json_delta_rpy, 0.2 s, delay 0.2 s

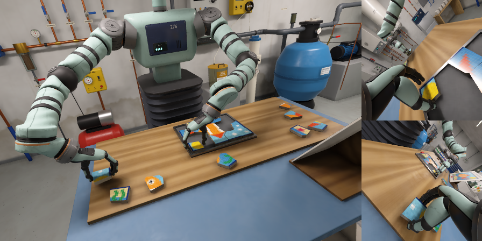R 515 -368 49, 0 0 -100, -9 100 0, 48, tips 13 6 105, 18 67 106, 4 67 105. L 493 -56 41, 5 -9 -99, -7 99 -9, 50, tips 12 -6 105, 18 -69 105, 4 -69 105. Base. Camera 999 -242 434, -85 24 -48, 33 94 -10

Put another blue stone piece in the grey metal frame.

{"right": {"position": {"x": -1.4, "y": 17.5, "z": 1.6}, "rotation": {"roll": 0.3, "pitch": 0.2, "yaw": -4.6}, "grip": 0.41}, "left": {"position": {"x": -0.7, "y": 13.9, "z": 8.7}, "rotation": {"roll": 0.1, "pitch": 0.4, "yaw": 5.0}, "grip": 0.85}}
